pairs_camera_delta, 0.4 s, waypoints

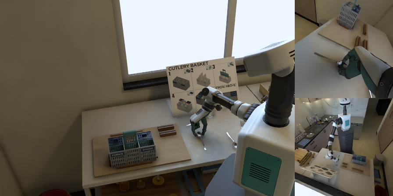R 278 193 1661, 11 94 33, -98 15 -10, 15, tips 15 25 124, 15 64 125, 6 45 62, -10 42 56, -22 42 51. Base. Camera 1129, -7 -82 -56

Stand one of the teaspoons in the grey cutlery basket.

position x=-83 y=-48 z=-84 rotation rx=+10.8 ry=-21.2 rz=+0.0 grip=-15 thumb thumb_x=+0 thumb_y=+10 thumb_z=-2 index index_x=+2 index_y=-9 index_z=-2 middle middle_x=+0 middle_y=+0 middle_z=+0 ring ring_x=+0 ring_y=+0 ring_z=+0 little little_x=+1 little_y=-1 little_z=+0 | base forward=+0 left=+0 turn_left=+0.0
